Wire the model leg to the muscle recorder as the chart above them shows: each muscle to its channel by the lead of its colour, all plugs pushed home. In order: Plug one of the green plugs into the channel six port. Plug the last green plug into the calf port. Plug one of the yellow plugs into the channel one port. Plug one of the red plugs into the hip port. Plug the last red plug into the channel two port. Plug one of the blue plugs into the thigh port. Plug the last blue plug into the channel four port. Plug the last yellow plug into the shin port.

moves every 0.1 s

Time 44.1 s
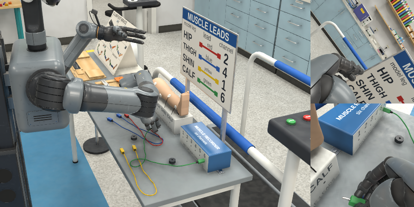C527 R499724635519586548547535419007t517536622i525559625m506560624r486543557e490654550 L476639679578503437439478424096t517513622i529394623m506393625r482393621e372699660

hold
hold
R500500500501500500500
R500500500
hold
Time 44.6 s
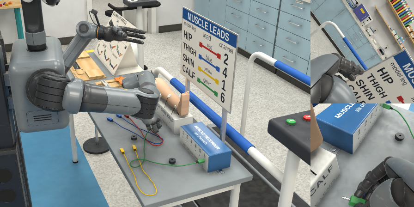C527 R500724636517585549545537419007t517536622i525559625m506560624r486543557e490655549 L476639679578503437439478424096t517513622i529394623m506393625r482393621e372699660

R502499501499502502500
R506498504497506507500
R511497506495509511500
R515497508495510513500t505526488i499484493m500488494
R516497508496509512500t505530486i499482492m500486493
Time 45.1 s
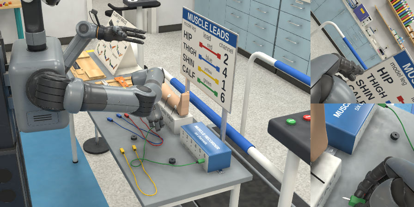C527 R503723637512590543532537413007t517536622i525559625m506560624r486543557e487655555 L476639678578503437439478424096t517513622i529394623m506393625r482393621e372699660

R514497506497508509500t506533483i498480491m500484492
R510498505498505506500t506535481i498479490m500483491
R507499503499502503500
R506500502t506532483i498480491m500484492
R506500502t505526488i499483493m500488494r500501499
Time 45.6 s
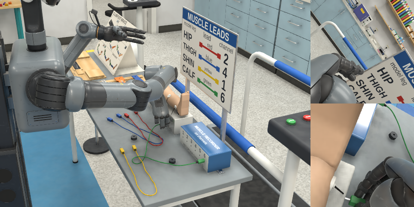C527 R509723640503593537519536409006t516537622i525558624m506560623r486543557e484653562 L476639679578503437439478424096t517513622i529394623m506393625r482393621e372699660

R504500502t505523490i499485494m500489495
R503500501t505525489i499484493m500488494
Rt506529486i498481492m500486493
Rt506533483i498480491m500484492
Rt506534482i498479490m500483491r500499501
